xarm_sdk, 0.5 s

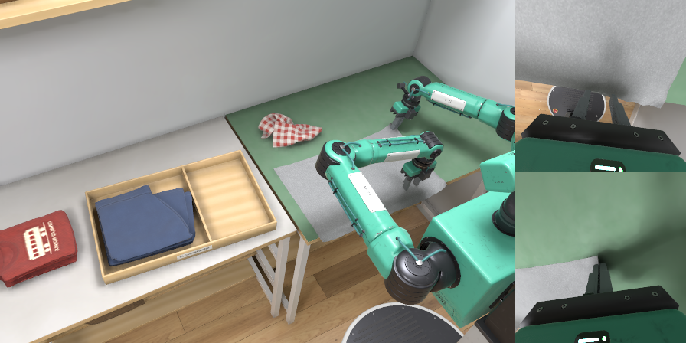R 754 -323 800, 3 25 -97, -3 -97 -26, 2. L 453 -153 848, 1 0 -100, -1 -100 0, 37. Base. Camera -230 851 2166, 57 -31 -76, -45 -89 3
right.set_servo_cartesian([753.8, -323.1, 799.5, -165.2, -1.2, -2.3])
right.set_gripper_position(12)
left.set_servo_cartesian([452.6, -152.5, 847.8, -180.0, -0.5, -0.3])
left.set_gripper_position(283)
base.move(0.0, 0.0, 0.0)

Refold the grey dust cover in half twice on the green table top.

right.set_servo_cartesian([753.7, -323.0, 799.7, -165.2, -1.2, -2.2])
right.set_gripper_position(0)
left.set_servo_cartesian([449.6, -195.5, 841.7, -180.2, 0.0, -0.3])
base.move(0.0, -0.1, 0.0)
